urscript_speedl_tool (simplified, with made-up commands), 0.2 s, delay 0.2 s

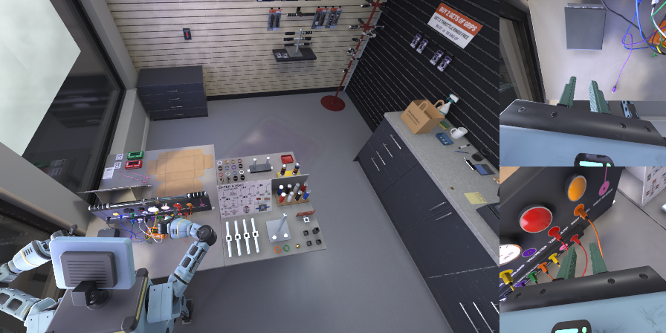R -447 1464 551, 22 77 59, 94 0 -34, 26. L -982 1396 335, 0 100 8, 100 0 -4, 26. Base. Camera 1642, 3 82 57, 100 -3 0

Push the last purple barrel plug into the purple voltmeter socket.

right: speedl(in_tool([-0.216, -0.023, -0.150, -1.09, -0.02, 1.30]), a=5)
right: rq_move(195)
left: speedl(in_tool([0.000, 0.000, 0.000, 0.00, 0.00, 0.00]), a=5)
left: rq_move(195)
set_base([0.000, 0.000, 0.00])
